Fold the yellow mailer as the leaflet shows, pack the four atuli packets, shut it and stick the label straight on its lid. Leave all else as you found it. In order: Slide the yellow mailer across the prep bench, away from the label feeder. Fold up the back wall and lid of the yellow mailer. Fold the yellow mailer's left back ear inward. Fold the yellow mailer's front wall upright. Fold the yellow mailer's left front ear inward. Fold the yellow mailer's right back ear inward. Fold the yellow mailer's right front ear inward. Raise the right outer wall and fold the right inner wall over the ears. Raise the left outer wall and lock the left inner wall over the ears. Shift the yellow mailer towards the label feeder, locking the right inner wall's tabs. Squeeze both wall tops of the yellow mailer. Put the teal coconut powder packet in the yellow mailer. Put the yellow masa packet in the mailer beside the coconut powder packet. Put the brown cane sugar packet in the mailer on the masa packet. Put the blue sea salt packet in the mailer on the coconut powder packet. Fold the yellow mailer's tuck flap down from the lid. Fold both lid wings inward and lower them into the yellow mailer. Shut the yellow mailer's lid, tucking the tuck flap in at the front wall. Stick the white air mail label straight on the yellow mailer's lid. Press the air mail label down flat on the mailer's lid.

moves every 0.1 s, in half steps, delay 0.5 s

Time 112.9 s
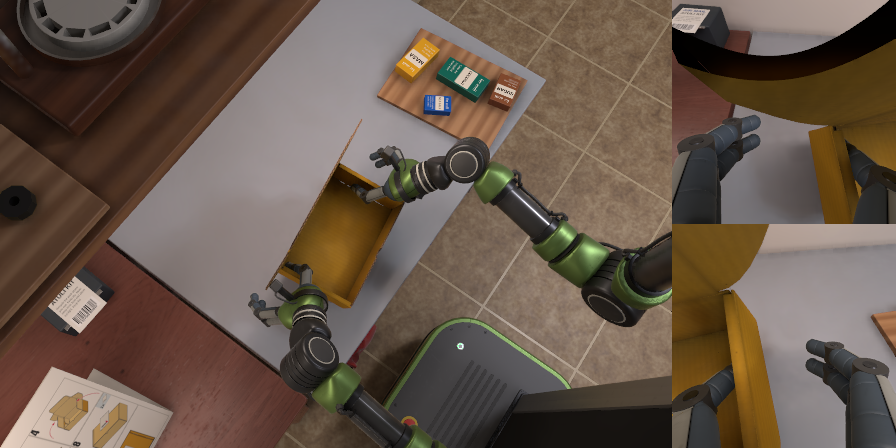C571 R521784374444572541557499582088t500433642i512538647m488538647e621750303 L467782307446570547566501575079t500561642i512465647m488465647e553750217

Rt500534504 Lt500460496
Rt500536504 Lt500459495
Rt500538503 Lt500459494
Rt500541502
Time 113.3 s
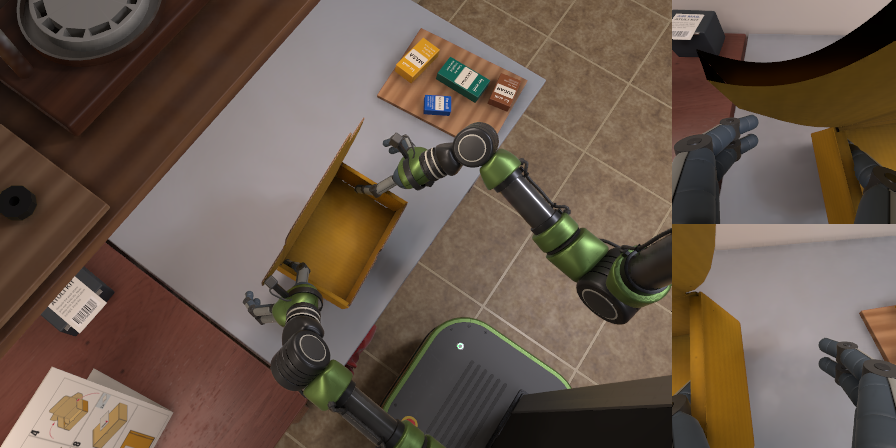C571 R523784374446573541558498581099t500432642i512548647m488548647e622750302 L468781309446570546567502574072t500554644i512464646m488464646e554750216

Rt500542500 Lt500460493
Rt500542499 Lt500459492
R511500516t500542499
Rt500543498 Lt500459491
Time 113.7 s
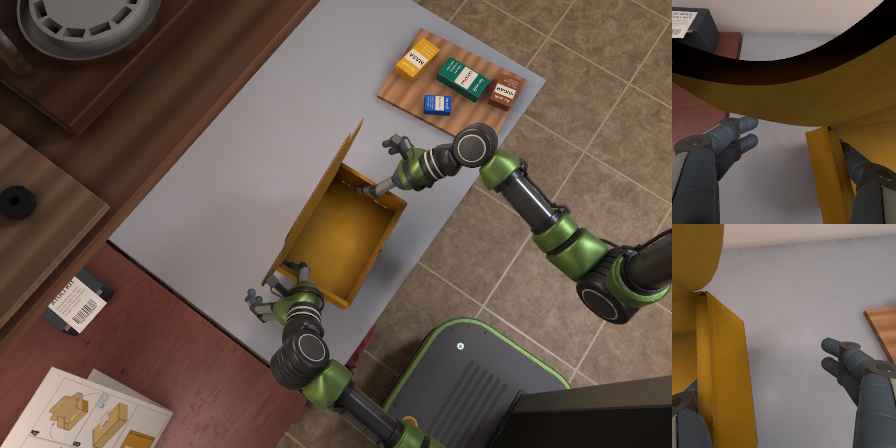C571 R522784374445573540558499582096t500435643i512548647m488549647e622750302 L469781310448571548568501573068t500549645i512464646m488464646e553750217

Rt500544497
hold
Rt500543497
hold
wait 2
